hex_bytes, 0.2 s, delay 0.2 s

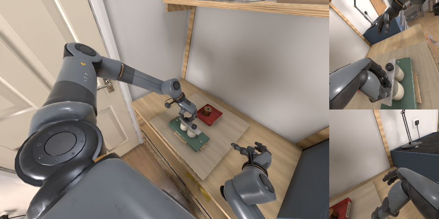R 363 469 212, 4 58 81, 100 0 -5, 85, tips 17 -4 124, 28 97 125, 6 97 124, -13 40 67. L 128 507 395, -1 100 -1, -97 -1 26, 21, tips 16 -27 124, 25 -65 125, 6 -64 124, -14 -43 57. Base. Camera 639, 0 73 68, 100 0 0

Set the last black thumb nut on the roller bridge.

8008008008008008001E58008008008008008008008008008008008008008017FB7F97F0DB3F198017F37FA800800800800800800800800800800800800
